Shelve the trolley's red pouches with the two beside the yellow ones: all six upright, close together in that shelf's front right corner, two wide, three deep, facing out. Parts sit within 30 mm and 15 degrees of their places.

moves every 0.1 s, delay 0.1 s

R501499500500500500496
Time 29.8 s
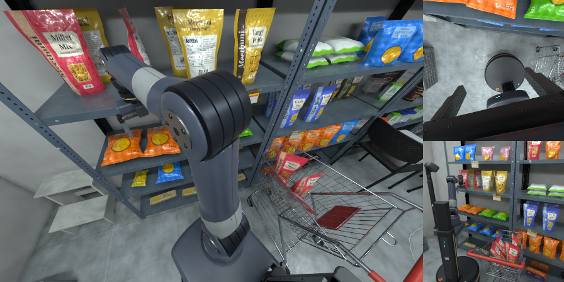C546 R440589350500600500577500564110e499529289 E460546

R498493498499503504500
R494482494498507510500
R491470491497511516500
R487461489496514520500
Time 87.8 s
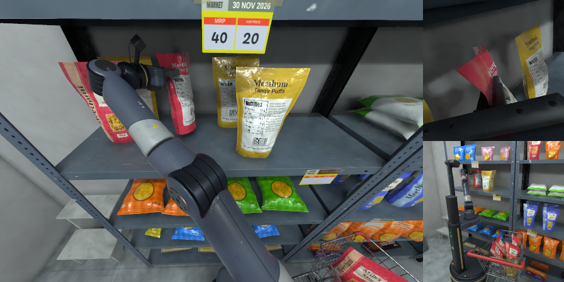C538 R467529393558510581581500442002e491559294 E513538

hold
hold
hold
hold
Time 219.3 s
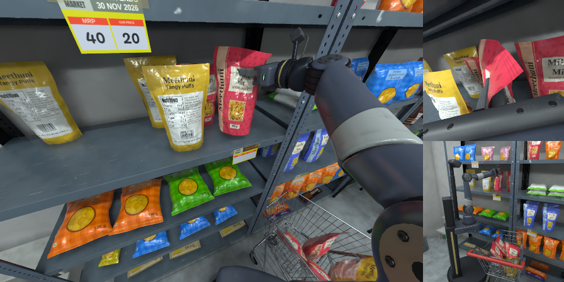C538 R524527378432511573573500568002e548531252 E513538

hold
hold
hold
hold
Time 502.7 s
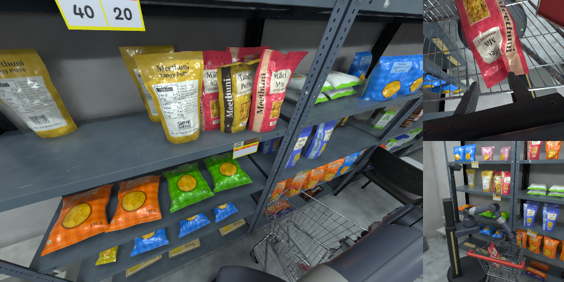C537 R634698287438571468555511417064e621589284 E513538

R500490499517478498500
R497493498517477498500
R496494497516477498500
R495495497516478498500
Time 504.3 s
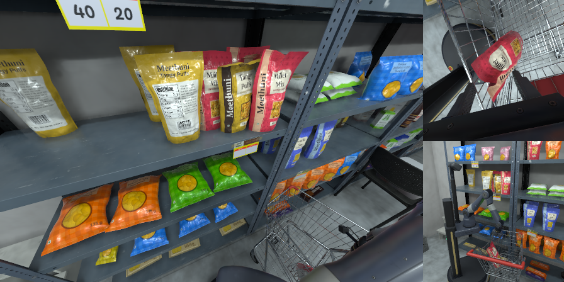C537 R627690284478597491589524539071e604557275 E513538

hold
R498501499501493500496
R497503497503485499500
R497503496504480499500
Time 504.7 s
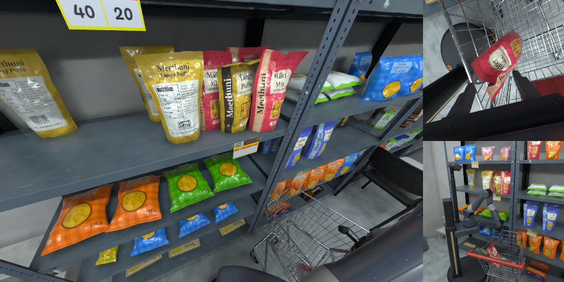C537 R626691284479597491587523543071e604557275 E513538

R497503496505478498500
R497504497505478498500
R496504496505478499500
R496504496505478499500
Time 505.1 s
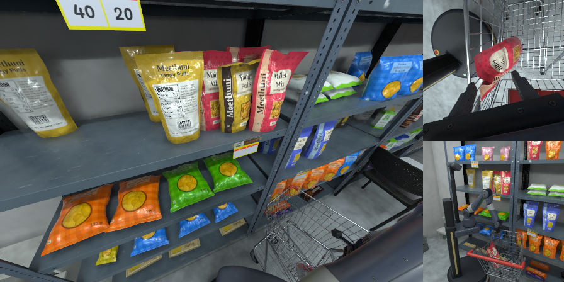C537 R625693282484598492567517572067e604556274 E513538

R496504497505478498500
R496504497505478498500
R496504497504478499500
R496505498503480499500
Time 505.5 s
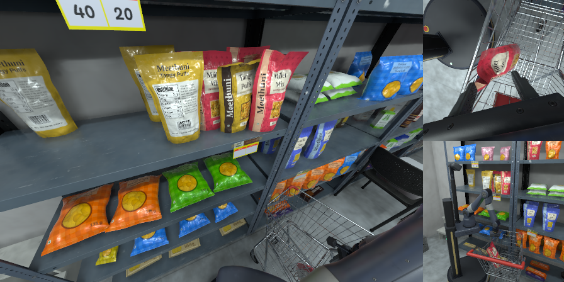C537 R624694281489599494543510590067e604556274 E513538

R495507499503483498500
R494509499503485498500
R494510500502486498500
R494509500502487498500
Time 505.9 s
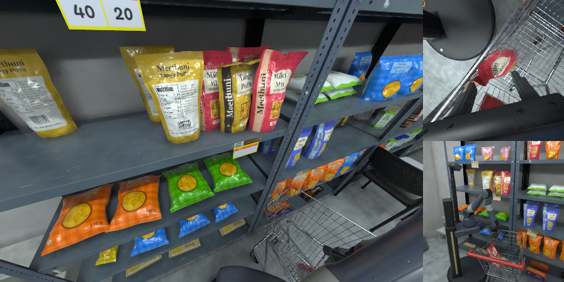C537 R621698280493600496514505599067e605558275 E513538

R495508500502489498500
R496505499501493499500
hold
R500499500
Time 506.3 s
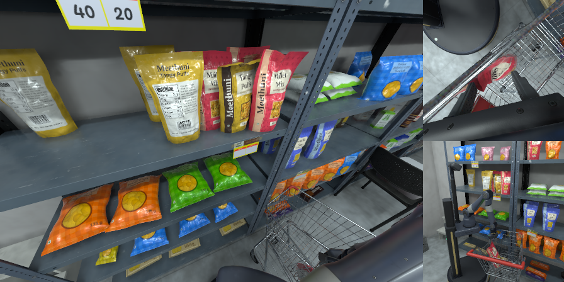C537 R619701280495600497501503600067e606559275 E513538

hold
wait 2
R500501500
R499503500501498500500
R499505500501497500500
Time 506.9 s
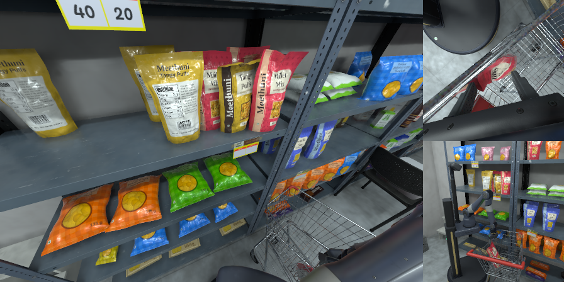C537 R620701280495600497501503600067e606559275 E513538

R499505499500497500500
R499505499500497500500
R499506499500497500500
R500506500500498500500
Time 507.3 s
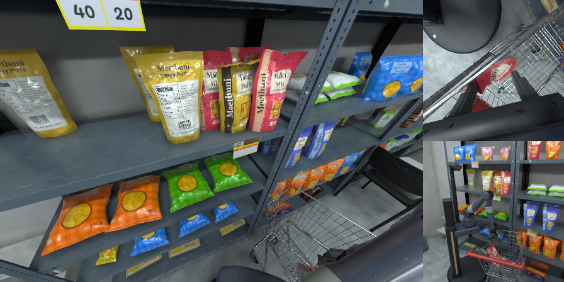C537 R619703280495600498496502600067e608561276 E513538

R500505500500498500500
R499505499501498500500
R499505499501498500500
R499505500500498500500
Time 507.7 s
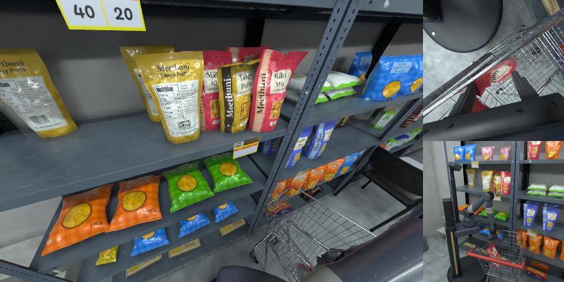C537 R619706280495600498493501600067e610564276 E513538

R500505500
R500506500
R500506500
R500505500
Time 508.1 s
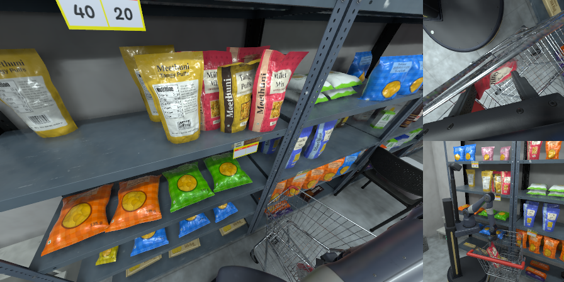C537 R619709280495600498491501600067e612567277 E513538

R500505500500500501500
R500505501
R500505501
R500505501499501500500
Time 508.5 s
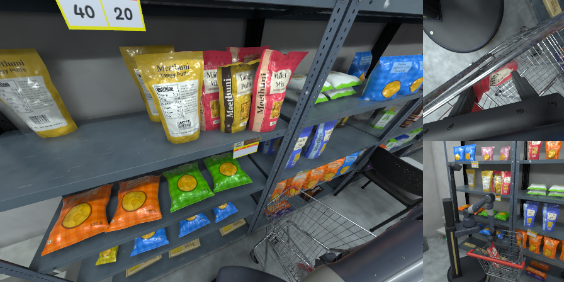C537 R619711280494600498491501600067e613568277 E513538

R501505501499501501500
R501505502500501501500
R501505502500502501500
R500504503499503501500
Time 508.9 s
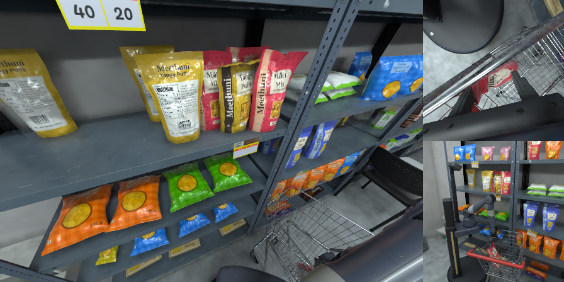C537 R620713281493600497492502600067e614571278 E513538

R500504504499503501500
R501504503499503501500
R501505502500503501500
R501505502500503501500
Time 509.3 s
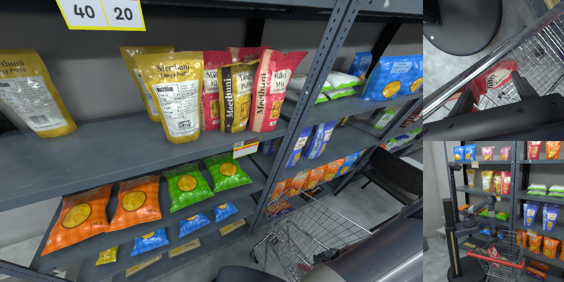C537 R620715282491600496497504600067e615573280 E513538

R501505502499503501500
R501505502499503501500
R500505501500503501500
R501505501500503501500
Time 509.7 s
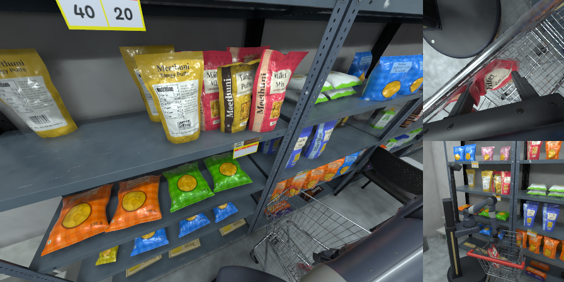C537 R621717283489599495501505600067e616575281 E513538

R502505501500503500500
R501506502500503500500
R500506502499503501500
R500504501
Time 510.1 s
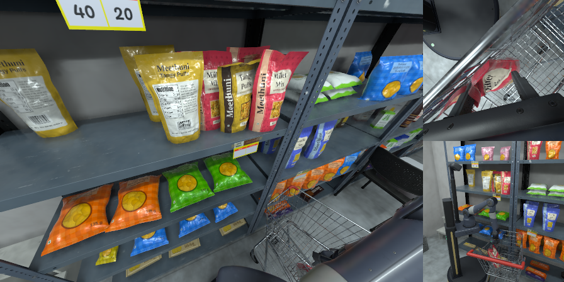C537 R621720284488599495506506600067e617578281 E513538

hold
hold
hold
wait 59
R501500500500505500500
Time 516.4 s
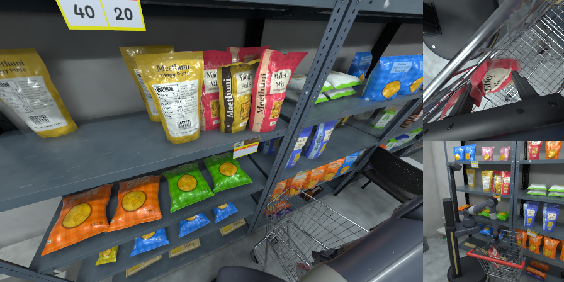C537 R622721284488599494507507600067e617579282 E513538

R503500501499510500500
R504501501499511500500
R503501501498511501500
R503500501498511501500
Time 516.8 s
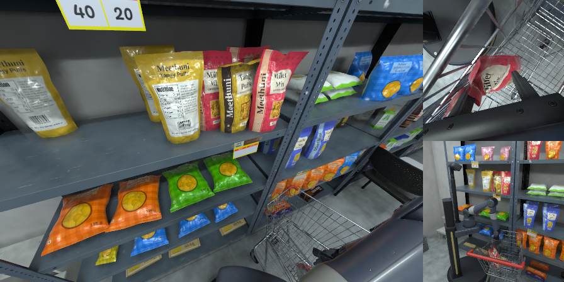C537 R623721284486599494523509597067e618579282 E513538

R503500501499511500491
R503501501498512500500
R504501500498513500500
R505501500498513500500
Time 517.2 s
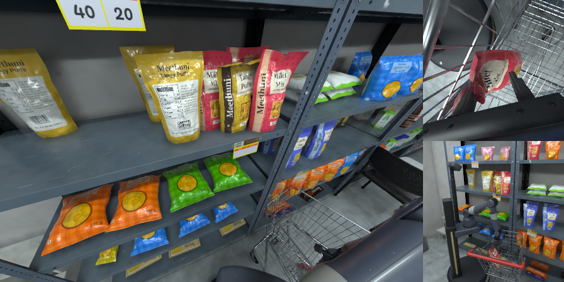C537 R625721285484599493539512591058e618580282 E513538

R504500499498513500500
R505500499497514500500
R505500499497514500500
R505500499498514499500
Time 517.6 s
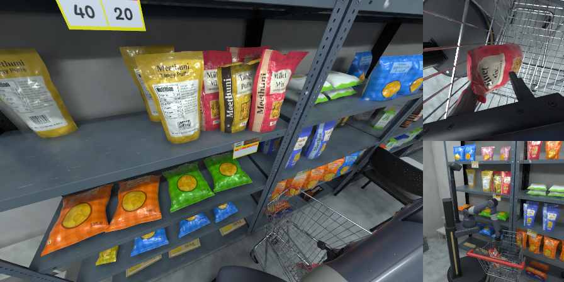C537 R627721284483598492555516582058e619580281 E513538

R505500499498514499500
R504500499498513500500
R504501499498511500500
R502500499499507500500
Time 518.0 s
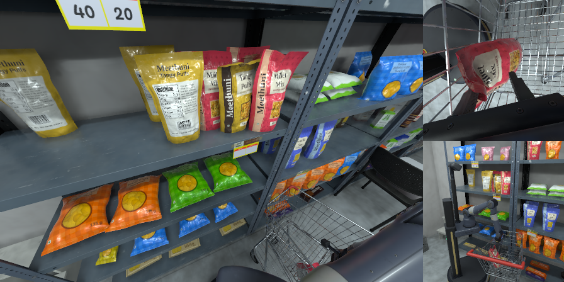C537 R629721284481598493572519567058e619581280 E513538

R500500500
R500500500500500499500
hold
hold
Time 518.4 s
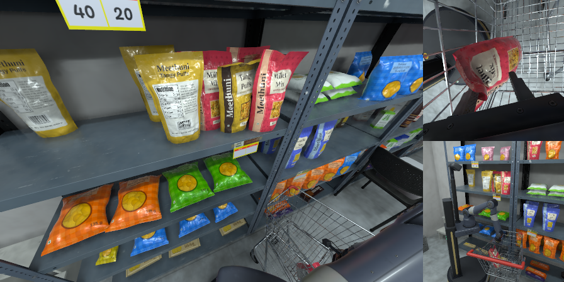C537 R629721284481598492573519566058e619581280 E513538

R500500500500500500500
hold
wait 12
R500499501500500500460
R501498501500500500460
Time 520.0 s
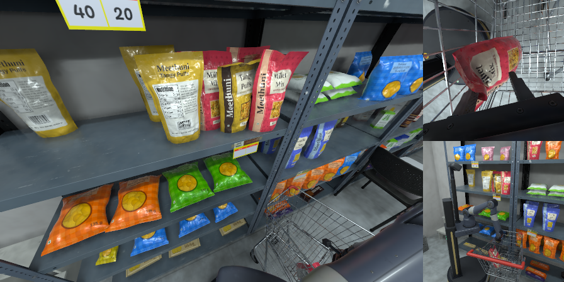C537 R629721284481598492573519566058e619581280 E513538

R501499500500500499460
R500500500501500499460
R499500500501500500465
hold
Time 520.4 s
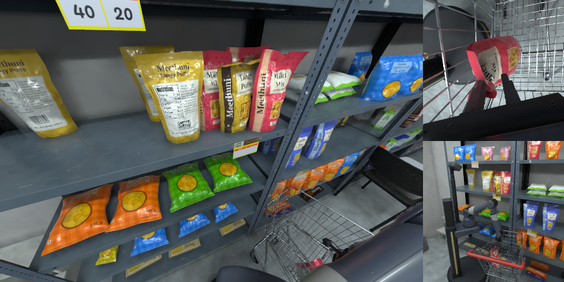C537 R630720284481598492573519566027e619581280 E513538

R500500500
hold
hold
hold
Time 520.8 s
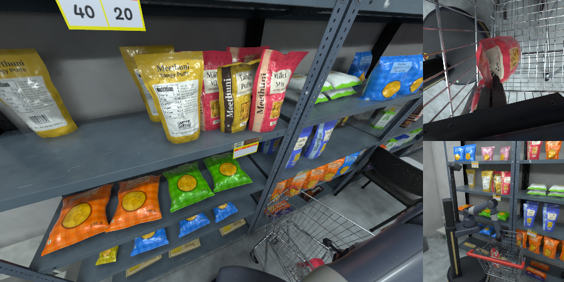C537 R630720284481598493573519566002e619581280 E513538

hold
hold
R501497502499504498500
R503494503499508497500
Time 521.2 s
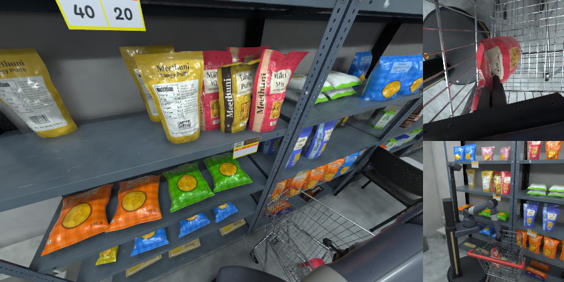C537 R630720284481598493573519566002e619581280 E513538

R504492503500509497500
R504492503500508498500
R504492504499508498500
R504492504499509497500
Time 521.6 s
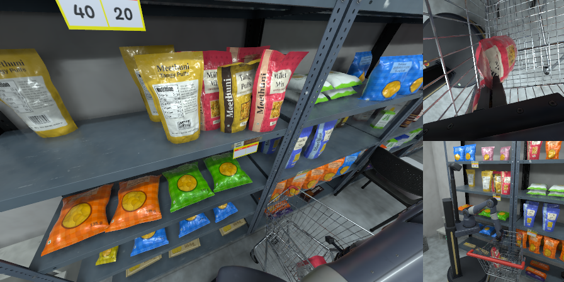C537 R631717285484598494581517556002e618578280 E513538

R504490504499509497500
R504489504499508498500
R505488504500508498500
R504488504500507498500
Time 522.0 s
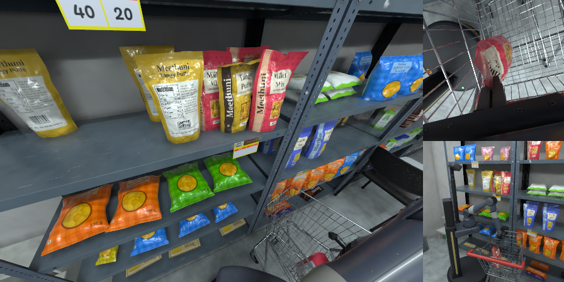C537 R633713287487599494588515545002e616575280 E513538

R502492502
hold
R500499500500501500500
hold
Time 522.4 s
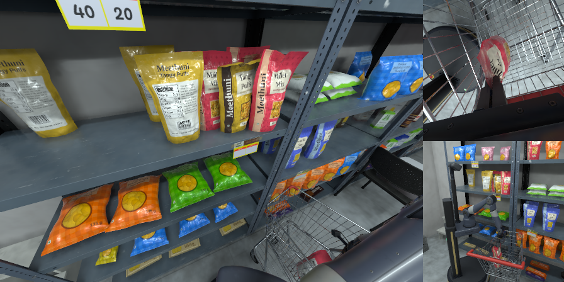C537 R635710288488599494591513540002e614573280 E513538

hold
hold
hold
hold
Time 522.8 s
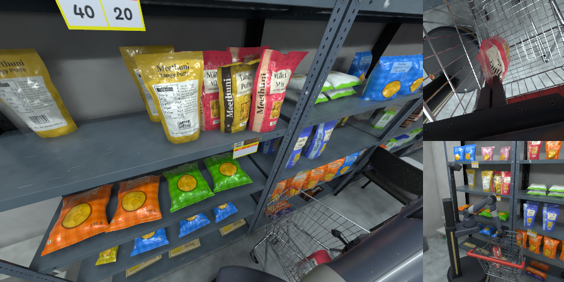C537 R635710288488599494591514539002e614573280 E513538

hold
hold
hold
hold
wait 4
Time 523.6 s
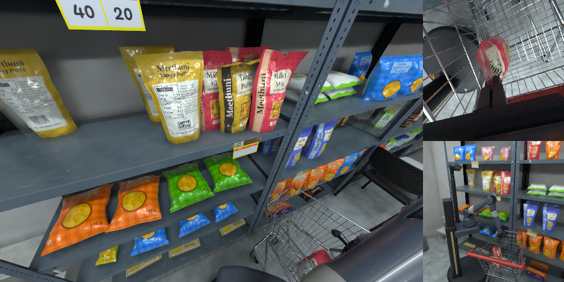C537 R635710288488599494591514539002e614573280 E513538

hold
hold
hold
hold
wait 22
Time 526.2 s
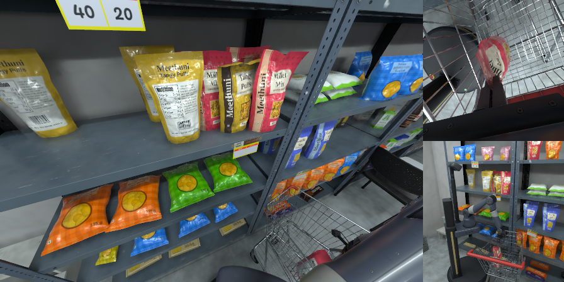C537 R635710288488599494591514539002e614573280 E513538

hold
hold
hold
hold
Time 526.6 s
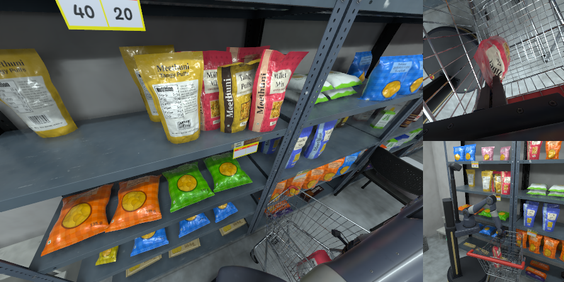C537 R635710288488599494591513539002e614573280 E513538

hold
hold
hold
hold
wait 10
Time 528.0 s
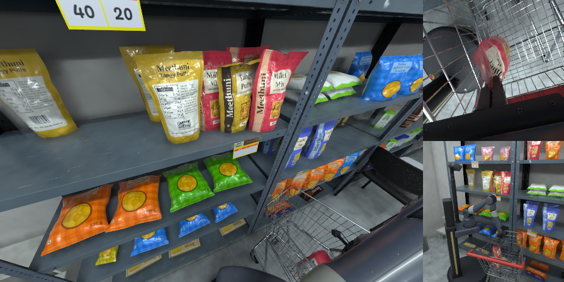C537 R635710288488599494591513539002e614573280 E513538

hold
hold
hold
hold
hold
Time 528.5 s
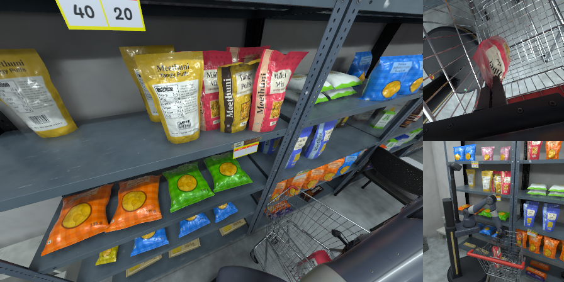C537 R635710288488599494591513539002e614573280 E513538

hold
hold
hold
hold
hold
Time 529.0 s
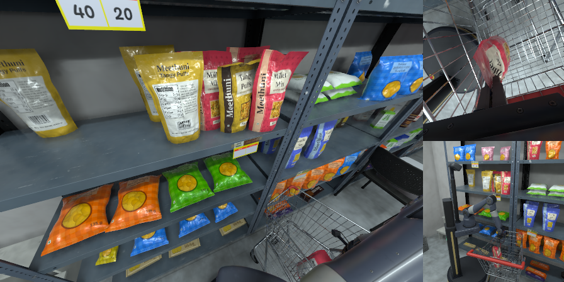C537 R635710288488599494591513539002e614573280 E513538

R501502501
R503506502
R504507503
R504506503
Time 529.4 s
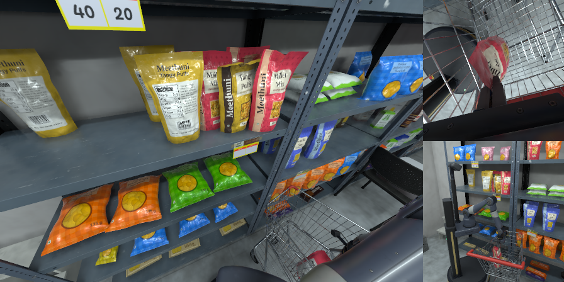C537 R636713289488599494591514539002e616575281 E513538

R502504501500499500500
R501501500500499500540
R500500500500500500540
R499500500500500500540
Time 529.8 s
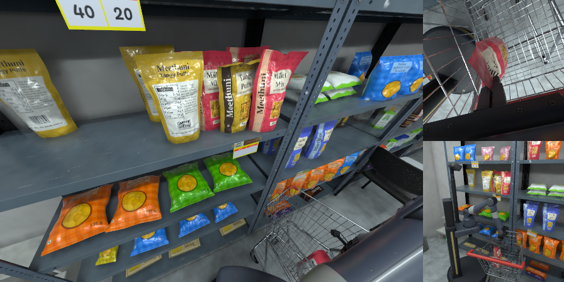C537 R637714290488599494591514540002e616576281 E513538

R499499500500500500540
R499499500501500500540
R500499500501500500540
R500499499500500500535
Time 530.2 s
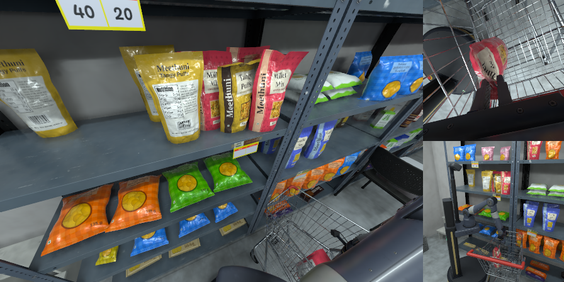C537 R636714290487599495591514540024e616576281 E513538

hold
hold
hold
R499501501
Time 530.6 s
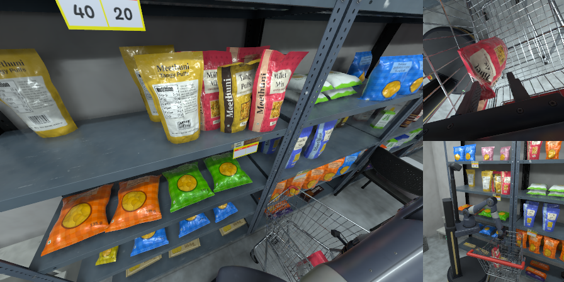C537 R636714289487599495591514540050e616576281 E513538

R497504502499500502500
R495507503498500503500
R495511502498500503500
R496513501
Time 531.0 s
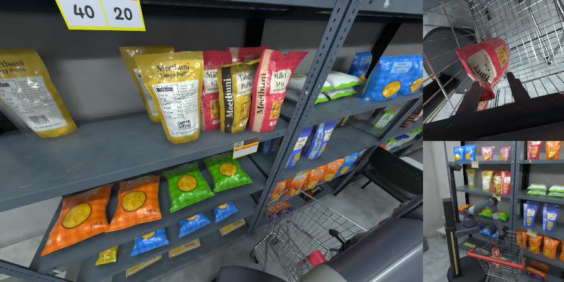C537 R635717291484598492590518540050e617580283 E513538

R497513500500500501500
R497512500
R498508500
R499503500
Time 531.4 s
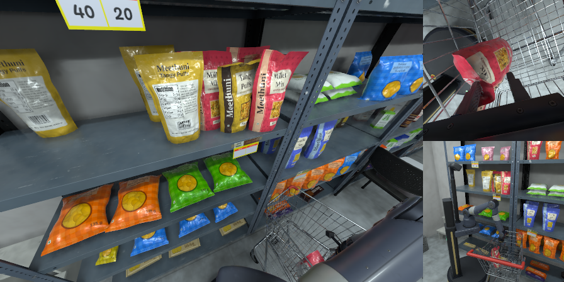C537 R634722291483598492590519540050e619583284 E513538

hold
hold
hold
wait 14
R499501499497500506496
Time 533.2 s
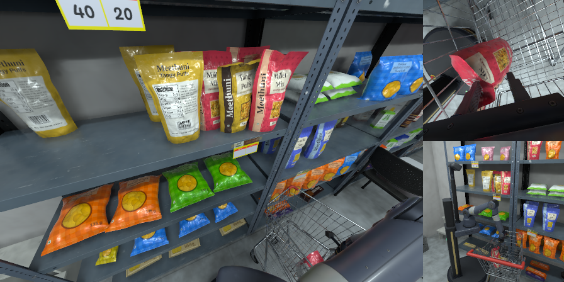C537 R634722291483598492590519540050e619584284 E513538

R498502499494501513500
R497503499493501516500
R497502498492500517500
R497502498492500518500
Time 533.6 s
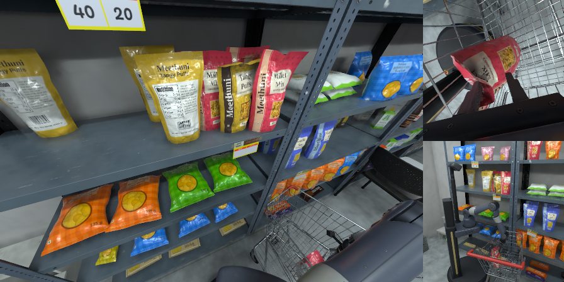C537 R633723290467593486586536537046e621590285 E513538

R497502499492500518496
R497502499492500517500
R496501498492500517500
R495501497493500516500
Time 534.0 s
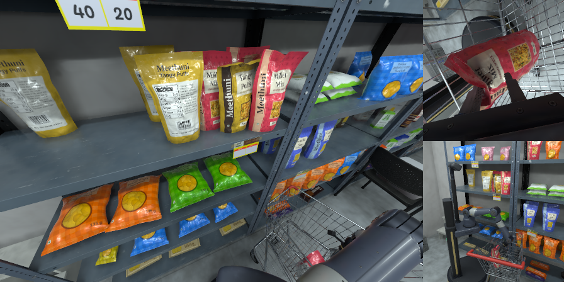C537 R632724290444579475573561532042e624605286 E513538

R494501497493501515500
R494501498494501514500
R494501498495500512500
R492504496496500508500
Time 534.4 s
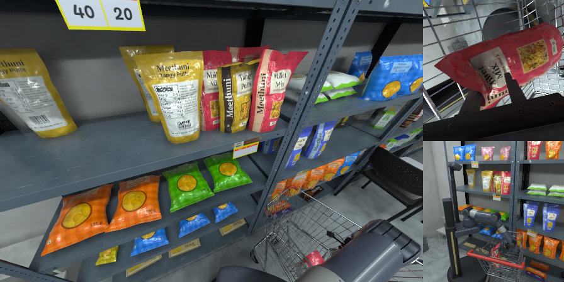C537 R630724289427561469556579524042e625621286 E513538

R490506495
R490507494
R491506494
R494504496
